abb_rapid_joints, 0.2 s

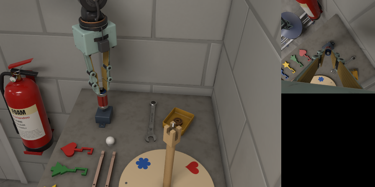R joints -31 36 101 0 43 77, 691 398 167, 0 0 -100, 72 70 0, 28. Torso joints 145. Base. Camera 924 -375 756, -9 78 -62, 99 11 0
MoveAbsJ [-31.1,35.5,101.0,0.0,43.3,76.9], vmax, fine, tool0;
g_MoveTo 28.3;
Set_torso [144.7];
Set_base [0.0,0.0,0.0];

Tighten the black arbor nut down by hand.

MoveAbsJ [-31.0,35.5,100.9,0.1,43.3,56.5], vmax, fine, tool0;
Set_base [0.0,0.1,0.0];
